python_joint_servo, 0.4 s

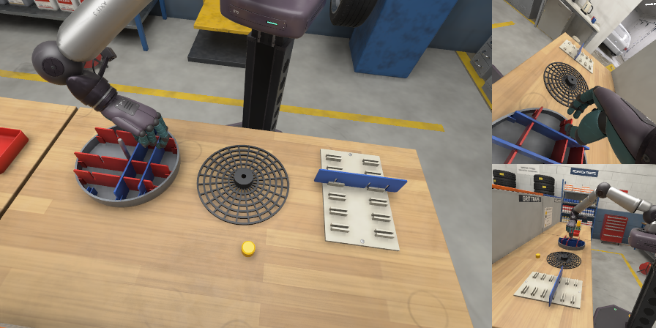R joints -2 72 -32 57 -116 -91 37, 609 -16 125, -1 7 -100, -28 96 7, 17, tips 15 31 124, 24 63 126, 6 63 126, -10 41 62, -22 39 56. Torso joints 826. Base. Camera 893 352 630, -54 -22 -82, -45 89 5
arm.servo_j([-0.038, 1.250, -0.564, 1.003, -2.026, -1.589, 0.644])
arm.gripper.move(0.017)
arm.move_thumb(0.015, 0.031, 0.124)
arm.move_index(0.024, 0.063, 0.126)
arm.move_middle(0.006, 0.063, 0.126)
arm.move_ring(-0.010, 0.041, 0.062)
arm.move_little(-0.022, 0.039, 0.056)
torso.move(0.826)
base.move(0.000, 0.000, 0.000)

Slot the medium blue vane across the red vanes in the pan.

arm.servo_j([-0.256, 1.061, -0.564, 1.366, -1.898, -1.381, 0.853])
arm.gripper.move(0.016)
arm.move_middle(0.006, 0.062, 0.126)
arm.move_ring(-0.010, 0.041, 0.065)
arm.move_little(-0.022, 0.040, 0.058)
